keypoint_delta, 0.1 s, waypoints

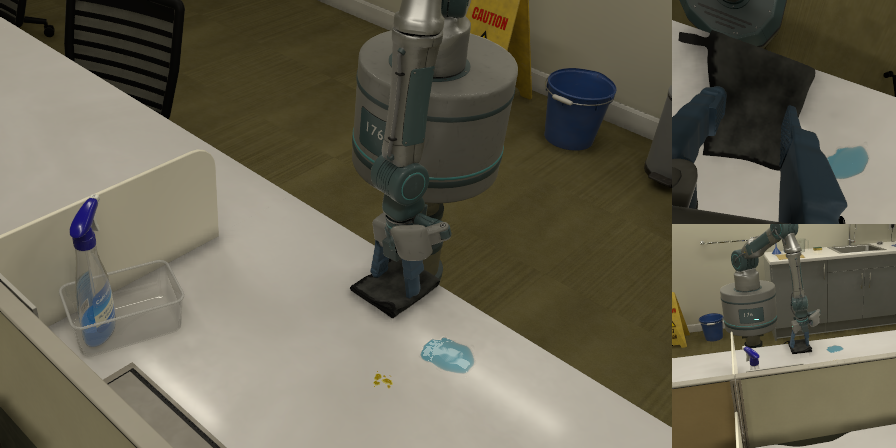R 186 999 1151, 17 98 0, 71 -12 -69, 67. Camera 1022, 3 60 80, 100 -5 0

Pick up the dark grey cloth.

R498501500521497483481504522
